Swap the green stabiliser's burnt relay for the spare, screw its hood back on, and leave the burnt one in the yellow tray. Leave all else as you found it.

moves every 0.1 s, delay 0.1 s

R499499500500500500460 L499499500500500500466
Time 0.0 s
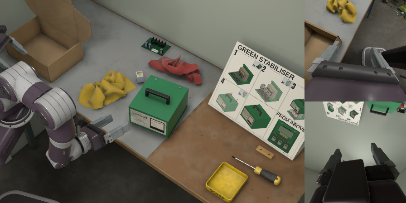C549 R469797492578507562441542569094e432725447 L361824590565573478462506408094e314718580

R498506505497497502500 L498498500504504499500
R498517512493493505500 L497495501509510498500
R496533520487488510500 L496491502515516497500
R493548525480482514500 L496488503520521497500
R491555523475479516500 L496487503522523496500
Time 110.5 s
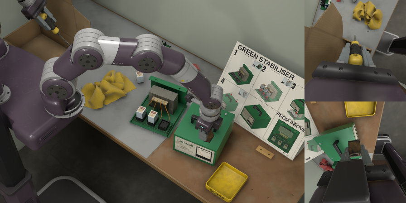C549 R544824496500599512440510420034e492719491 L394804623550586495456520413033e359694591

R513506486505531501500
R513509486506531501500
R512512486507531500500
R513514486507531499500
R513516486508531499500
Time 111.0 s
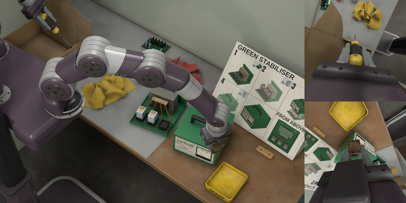C549 R551829488507597522406514470034e495726483 L394804623550586495456520413033e359694591

R513517486509530499500
R512517486510530499500
R513516486510530500500
R513517486511529501500
R513517487512528501500
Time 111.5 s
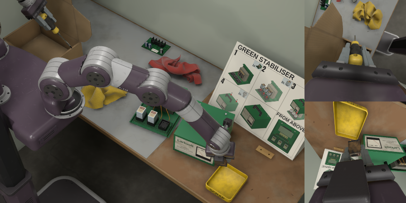C549 R558838482520593530404513524034e497737476 L394803623550586495456520413033e359694591

R512516487513528501500
R509513489511523501500
R507509492508516500500
R503504496504508500500
hold
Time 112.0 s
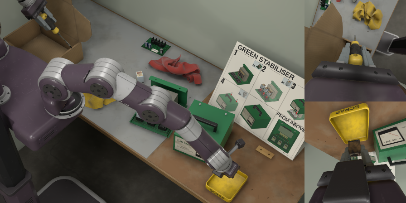C549 R565847475533587537426500567034e497749469 L394803623550586495456520413033e359694591

R499498500500500499500
hold
hold
R499507500 Le501496504
R498517500
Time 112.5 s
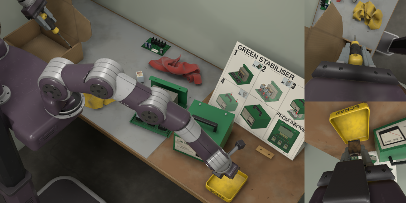C549 R565848475534587537426500567034e497750469 L394804623550586495456520413033e359694591

R498523501
R499524500
R499520500
R498516500
R498512500
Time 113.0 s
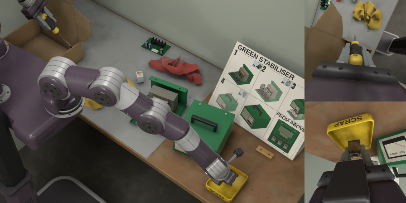C549 R565860475533587537426500567034e496762469 L394804623550587495456520413033e359693592

R499507500
R499503499
hold
hold
hold
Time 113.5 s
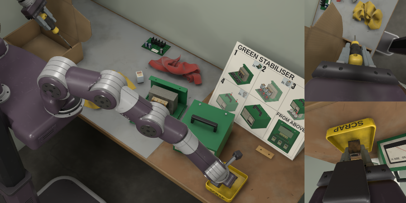C549 R565862475534586537426500567034e496767469 L393804623550586495456520413033e359693592

R499500500500500501520
hold
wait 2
R498499500
hold
hold
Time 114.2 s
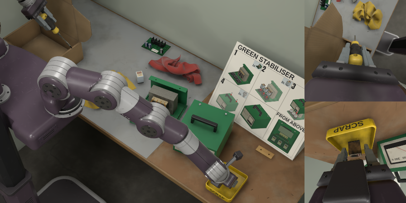C549 R565863475533587537426499567054e496767469 L394803623550586495456520413033e359693592

hold
R494486496
R489472493498498499500
R483461499494490498500
R478455509490481497500
R478455518487474496500
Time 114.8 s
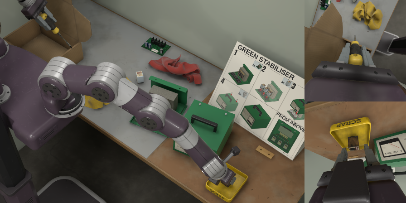C549 R561853474533588536422504562054e496753468 L394804623550587495456520413033e359693592

R479458525486470497500
R479461527487469498500
R480461527487469498500
R480460526488469498500
R479460526489468499500
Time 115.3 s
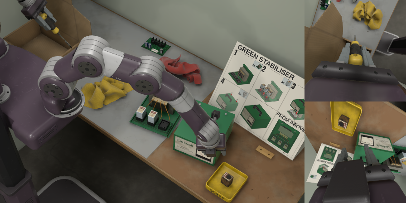C549 R550831486523594527403520511054e492725479 L394804623550587495456520413033e359693592

R478460526489468500500
R479461526490468501500
R480464527491467500500
R480468527492467500500
R479473527493467500500
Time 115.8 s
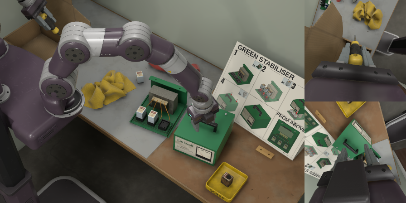C549 R540810501511598518416519450054e483705491 L393804623550587495456520413033e359693592

R479478526494466499500
R480483527495466498500
R480488527496466498500
R480493527496466497500
R481497527497467496500
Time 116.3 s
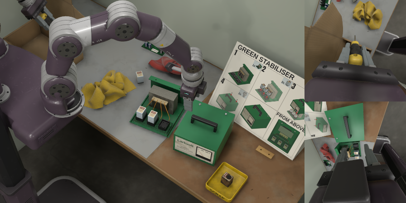C549 R529800516505599511463513408054e475696500 L393804623550587495456520413033e359693592

R482498527497467496500
R481499527497466496500
R481499527497467497500
R482499527496467497500
R481499527496467496500
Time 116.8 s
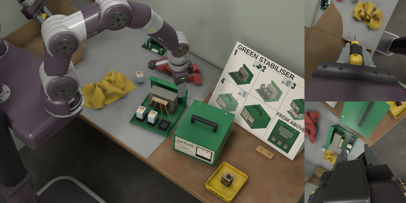C549 R520799531507599509527506404054e469693508 L393804623550586495456520413033e359693592

R481499527497467497500
R481499527497467497500
R482499526496467497500
R482499526496467497500
R481500527496468498500
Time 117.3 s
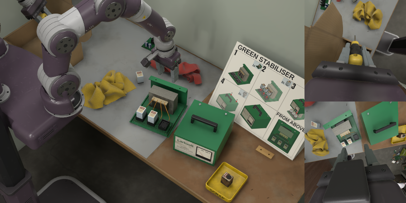C549 R510799546509599505579496439054e463693516 L393804623550586495456520413033e359693592

R481501527496467498500
R482501527496467498500
R482505527496468497500
R483510526496468496500
R483514527497467495500
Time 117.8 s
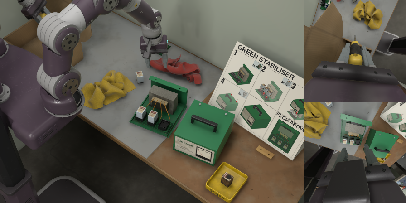C549 R500800562511599502599489499054e459694525 L393804623550586495456520413033e359693592

R483519527497467494500
R483525527496468493500
R484529527496469492500
R484533526496469491500
R484535526495468490500
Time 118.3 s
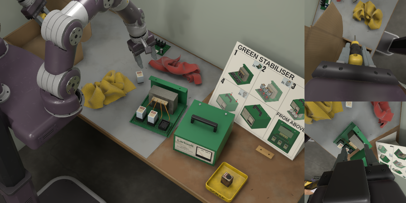C549 R491812577521598503579481558054e455703538 L393804623550586495456520413033e359693592

R484535526494469490500
R484535527494469489500
R484536527493469489500
R484535526492470489500
R485534526491471489500
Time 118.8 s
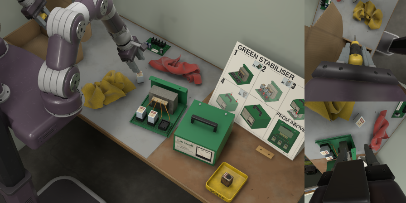C549 R483833592536593507527482595054e448722551 L393804624550586495456520413033e359693592

R485534526490472488500
R487528521492477490500
R491520515494484493500
R496510507498491496500
Re498508495 Le500500502
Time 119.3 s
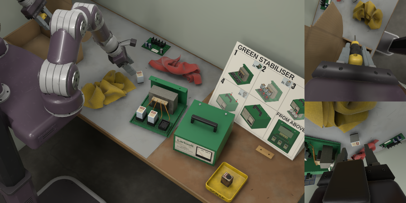C549 R476849605548587510480500598054e440742560 L393804624550586495456520413033e359693592

R501499499501500500500
hold
hold
R500499499
hold
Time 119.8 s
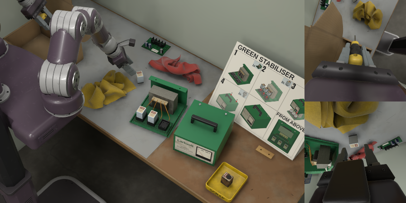C549 R476850606549587511477500597054e439744559 L393804624550586495456520413033e359693592

hold
R501499498
hold
hold
hold
R508508498
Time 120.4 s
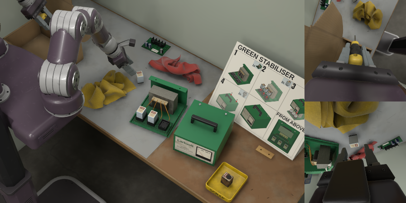C549 R476850606549587512477500597054e439744559 L393804624550586495456520413033e359693592

R515518498
R517524499
R516524501
R512520501
R508513500
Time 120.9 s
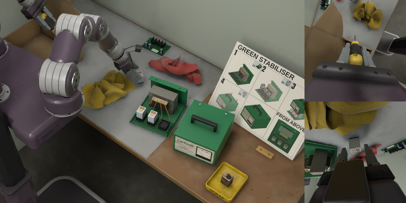C549 R482858606549587511477500597054e444754559 L393804624550586495456520413033e359693592

R504506499
hold
hold
hold
R500499499500500500460
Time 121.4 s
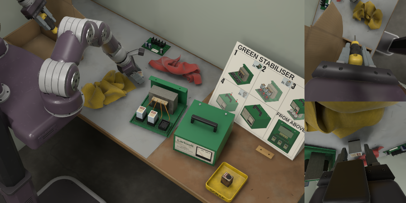C549 R485863606549587512477500597054e445758559 L393804624550586495456520413033e359693592

R500499499500500500460
R500499499500500500460
R500499499500500500490
R500499498501500500490
R500499498501500500490
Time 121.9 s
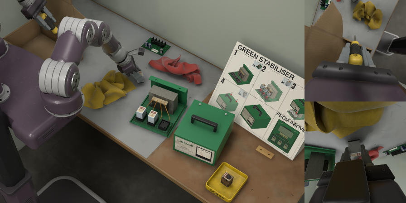C549 R485863607549587511477500597034e445758559 L393804624550586495456520413033e359693592

hold
hold
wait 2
R500487499
R501473497
R503461492499502501500
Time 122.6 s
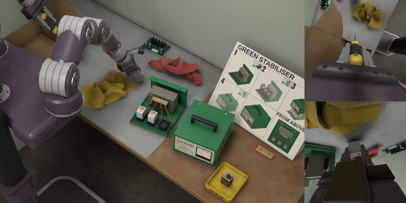C549 R485860607549586512477499597034e445756559 L393804624550586494456520413033e359693592

R505454486499504501500
R507452480499506501500
R509456475499508501500
R512461469499510501500
R515468462499511501500
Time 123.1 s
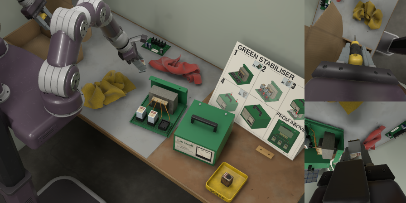C549 R488836597548587508486499599034e446732554 L393804624550586494456520413033e359693593

R517479455499513501500
R518489452499515501500
R519495450499515501500
R519498449499515500500
R519500448499516499500
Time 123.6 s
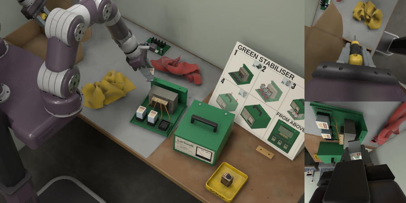C549 R497828573546588495511499599034e452719544 L393804624550586494456520413033e359693593

R519500448499516499500
R518504449499515499500
R517511452499514498500
R515521457499513498500
R513528464499511498500
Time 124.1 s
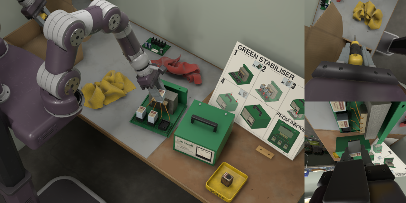C549 R506831549545588483536500593034e459719533 L393804623550586495456520413033e359693593

R508529477
R503524489500502499500
R500513496
hold
hold
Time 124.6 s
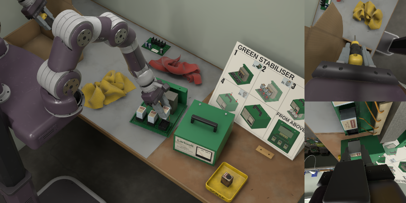C549 R510844538544587477545500589034e464731531 L393804624550586495456520413033e359693593

hold
R499508499500501499500
R498518498
R498522499500501499500
R499521500
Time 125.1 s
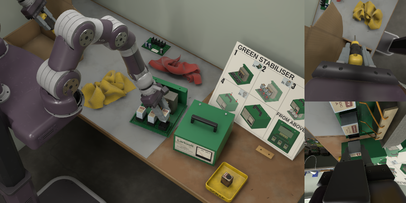C549 R509849538545586477547500589034e464735532 L393804623550586495456520413033e359693593

R499516499
R499510499
R499507499
R499506499
R500506499
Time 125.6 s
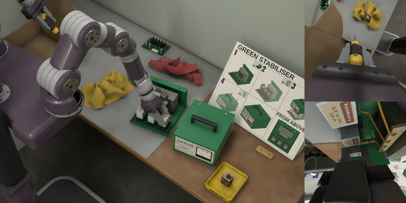C549 R509856538545586477547499588034e465742533 L393804623550586495456520413033e359693592

R500508499
R500510499
R500511498
Re498509496 Le500500501
hold
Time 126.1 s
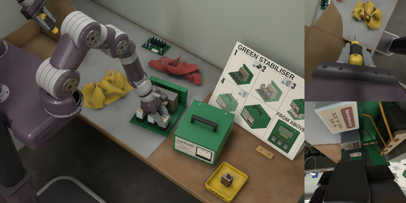C549 R509858538546586476546500589034e465745533 L393804623550586495456520413033e359693593

R500505498
R500502498
R500500498
R500498499
hold
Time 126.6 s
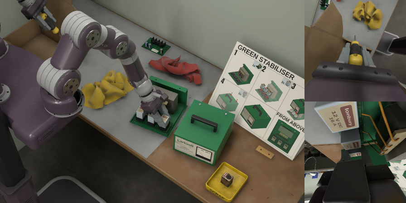C549 R509858538545586477546500589034e464745532 L393804624550586495456520413033e359693593

hold
hold
hold
R499498499500500499520
hold
hold
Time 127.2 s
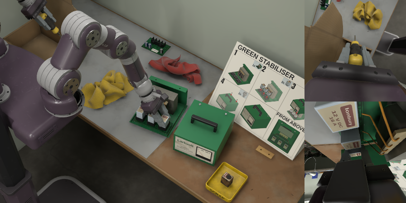C549 R509858538545586477546500589034e464745532 L393804623550586495456520413033e359693593

hold
hold
hold
hold
R495489501
R492478503
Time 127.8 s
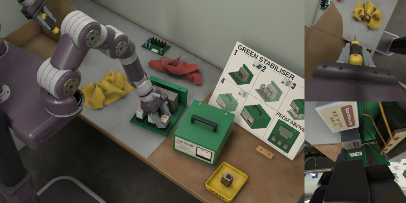C549 R509858538546586477546499589054e464744532 L393804623550586495456520413033e359693593

R499470500
R511465494500500501500
R524466488
R534471484
R537474482
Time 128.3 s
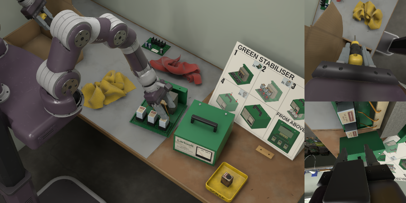C549 R515841536545586478546499589054e464730529 L393804623550586495456520413033e359693593

R537475482
R536474483
R533475484500500500500
R527480487
R519486490
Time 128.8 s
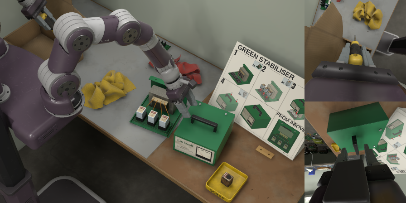C549 R534828527544587478546499589054e474720521 L393804623550586495456520413033e359693593

R510492494
hold
hold
hold
hold
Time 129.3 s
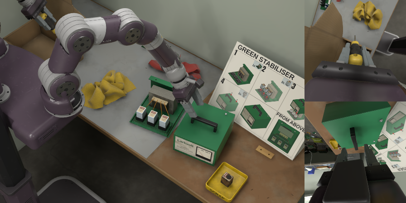C549 R538825525544587477546500589054e477718520 L393804623550586495456520413033e359693593

R499499500
hold
R498499500
hold
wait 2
R505510496
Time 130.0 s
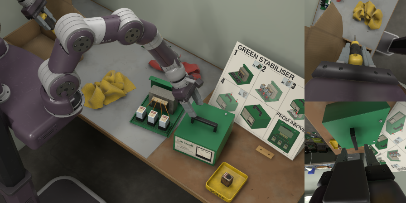C549 R538825526545587477546499589054e476718520 L393804623550586495456520413033e359693593

R510520494
R512523493499500500500
R512522492
R509518494500500500500
R505512496
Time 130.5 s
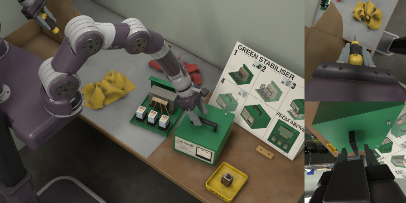C549 R543836523544587476546501589054e481727519 L394804623550586495456520413033e359693593

R502505497
R500500498
hold
hold
R499499500500500500460
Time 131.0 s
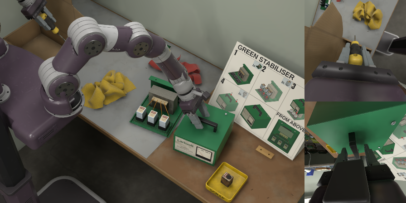C549 R544838522544587477546500589054e483731519 L393804623550586495456520413033e359693593

R499499500500500500460
R499499499500500500460
R499499500500500500484
hold
hold
R500487499
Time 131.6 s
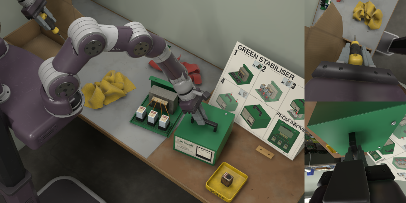C549 R544838522544587476546501589016e483731519 L393804623550586495456520413033e359693593

R499472500
R499456502
R495447503
R492444505
R490446507
